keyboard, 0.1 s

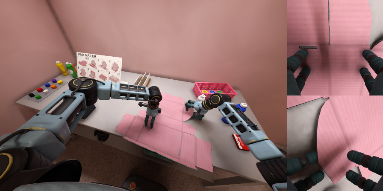R 322 559 397, -30 90 31, -62 -43 65, 36, tips 19 -27 111, 19 25 110, -19 25 110, -19 -26 110. L 53 557 342, 0 100 -1, 38 1 92, 95, tips 19 55 131, 19 -56 131, -19 -55 131, -19 55 131. Base. Head 17 45. Camera 572, 0 71 71, 100 0 0

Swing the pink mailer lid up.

R> z2 L> x1
